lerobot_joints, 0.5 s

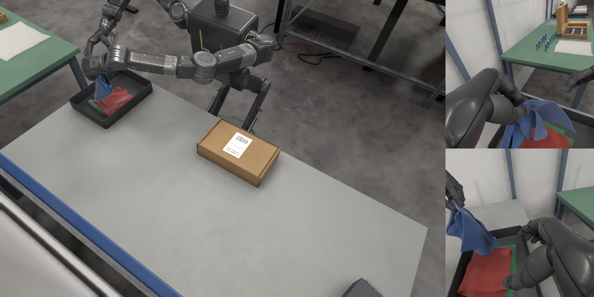R joints 58 114 -58 126 89 -19 65, 417 -402 1014, 41 57 -72, 87 -48 12, 80, tips 15 -1 124, 21 94 126, 4 94 125, -13 94 121, -28 96 106. L joints 105 -13 -82 42 117 -49 10, 537 -285 1081, -29 -48 -83, -68 71 -18, 0, tips 16 -36 126, 21 -52 126, 4 -51 125, -13 -47 121, -27 -49 109. Torso joints 231. Base. Camera 1081 671 1883, -51 -31 -80, -55 83 3
{"right_j1.pos": 58.1, "right_j2.pos": 114.4, "right_j3.pos": -58.1, "right_j4.pos": 126.4, "right_j5.pos": 88.5, "right_j6.pos": -19.4, "right_j7.pos": 65.4, "right_grip.pos": 83, "right_thumb_x.pos": 14.8, "right_thumb_y.pos": -0.7, "right_thumb_z.pos": 124.3, "right_index_x.pos": 21.1, "right_index_y.pos": 94.0, "right_index_z.pos": 125.7, "right_middle_x.pos": 3.6, "right_middle_y.pos": 94.0, "right_middle_z.pos": 125.1, "right_ring_x.pos": -12.9, "right_ring_y.pos": 94.5, "right_ring_z.pos": 121.5, "right_little_x.pos": -27.9, "right_little_y.pos": 95.9, "right_little_z.pos": 106.5, "left_j1.pos": 105.0, "left_j2.pos": -13.1, "left_j3.pos": -82.0, "left_j4.pos": 41.9, "left_j5.pos": 116.6, "left_j6.pos": -48.7, "left_j7.pos": 10.3, "left_grip.pos": 0, "left_thumb_x.pos": 16.4, "left_thumb_y.pos": -36.1, "left_thumb_z.pos": 125.6, "left_index_x.pos": 21.4, "left_index_y.pos": -51.7, "left_index_z.pos": 126.1, "left_middle_x.pos": 3.9, "left_middle_y.pos": -50.6, "left_middle_z.pos": 125.1, "left_ring_x.pos": -12.6, "left_ring_y.pos": -47.1, "left_ring_z.pos": 121.2, "left_little_x.pos": -27.1, "left_little_y.pos": -49.3, "left_little_z.pos": 109.4, "t1.pos": 230.9, "forward.pos": 0.0, "left.pos": 0.0, "turn_left.pos": 0.0}

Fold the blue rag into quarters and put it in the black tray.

{"right_j1.pos": 58.0, "right_j2.pos": 114.8, "right_j3.pos": -57.6, "right_j4.pos": 126.6, "right_j5.pos": 88.8, "right_j6.pos": -20.3, "right_j7.pos": 67.8, "right_grip.pos": 84, "right_thumb_x.pos": 15.0, "right_thumb_y.pos": -1.2, "right_thumb_z.pos": 124.2, "right_index_x.pos": 21.1, "right_index_y.pos": 94.2, "right_index_z.pos": 125.6, "right_middle_x.pos": 3.6, "right_middle_y.pos": 94.2, "right_middle_z.pos": 125.1, "right_ring_x.pos": -12.9, "right_ring_y.pos": 94.7, "right_ring_z.pos": 121.5, "right_little_x.pos": -27.8, "right_little_y.pos": 96.3, "right_little_z.pos": 107.1, "left_j1.pos": 104.9, "left_j2.pos": -13.5, "left_j3.pos": -81.1, "left_j4.pos": 40.6, "left_j5.pos": 117.2, "left_j6.pos": -48.9, "left_j7.pos": 10.7, "left_grip.pos": 0, "left_thumb_x.pos": 19.7, "left_thumb_y.pos": -73.1, "left_thumb_z.pos": 107.1, "left_index_x.pos": 19.0, "left_index_y.pos": -30.2, "left_index_z.pos": 116.5, "left_middle_x.pos": 4.7, "left_middle_y.pos": -42.1, "left_middle_z.pos": 120.4, "left_ring_x.pos": -12.6, "left_ring_y.pos": -47.0, "left_ring_z.pos": 121.2, "left_little_x.pos": -27.0, "left_little_y.pos": -49.2, "left_little_z.pos": 109.4, "t1.pos": 231.1, "forward.pos": -0.2, "left.pos": 0.0, "turn_left.pos": 0.0}
